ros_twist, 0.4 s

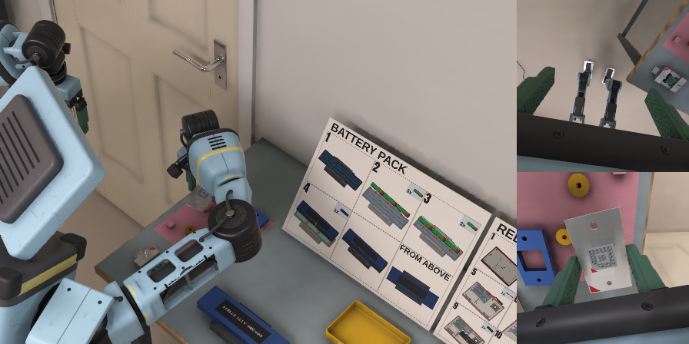R 602 -210 920, 1 0 -100, 11 99 0, 55. L 466 60 1155, 0 0 -100, 0 -100 0, 110. Base. Camera -590 -871 2437, 63 27 -73, 42 -91 2

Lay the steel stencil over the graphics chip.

right_twist: {linear: {x: -0.090, y: 0.004, z: 0.011}, angular: {x: 0.00, y: 0.01, z: 0.60}}
right_gripper: {position: 0.052}
left_twist: {linear: {x: 0.000, y: 0.000, z: 0.000}, angular: {x: 0.00, y: 0.00, z: 0.00}}
left_gripper: {position: 0.110}
cmd_vel: {linear: {x: 0.000, y: 0.000}, angular: {z: 0.000}}
